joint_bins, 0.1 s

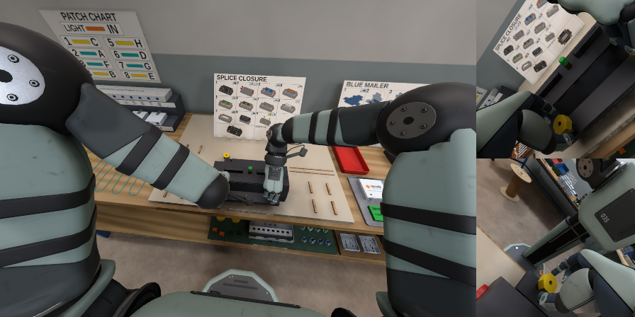R joints 134 -1 26 94 4 -76 -155, 398 -80 105, 0 0 -100, -100 8 0, 20, tips 13 16 104, 12 62 105, 6 36 62, -9 33 55. L joints 146 4 50 139 52 12 38, 397 80 104, 0 0 -100, -100 -9 0, 20, tips 13 -17 105, 12 -62 105, 6 -37 62, -8 -34 55. Torso joints 673. Base. Head 6 49. Camera 132 8 584, 65 7 -75, 10 -99 0

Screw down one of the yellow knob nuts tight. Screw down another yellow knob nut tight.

128 128 128 128 128 128 128 44 128 128 128 128 128 128 128 128 128 128 128 128 128 129 128 128 128 128 126 40 128 127 128 128 128 128 128 128 128 128 128 128 128 128 128 128 128 128
